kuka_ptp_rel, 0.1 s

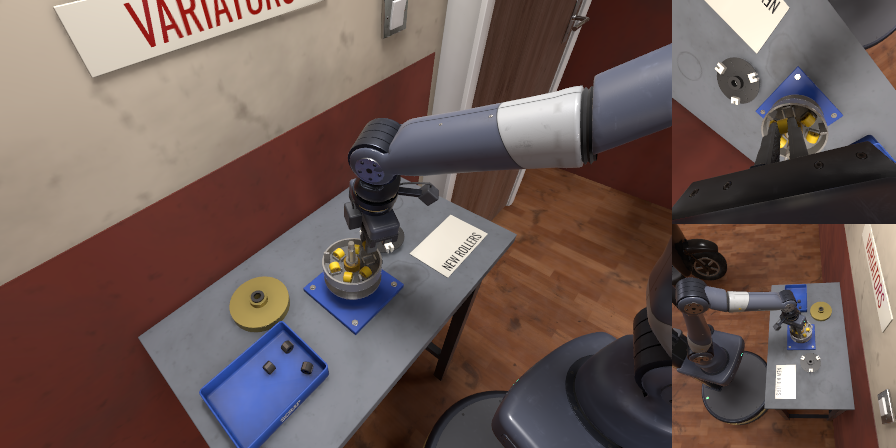R joints -30 26 87 -8 61 138, 471 208 139, 17 -4 -98, -95 25 -17, 14. Torso joints 467. Camera 108 459 631, 63 -32 -71, -51 -86 -6

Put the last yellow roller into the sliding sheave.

PTP_REL {A1 0.07, A2 0.40, A3 0.58, A4 -0.07, A5 -0.99, A6 0.09}
GRIP(0.0)
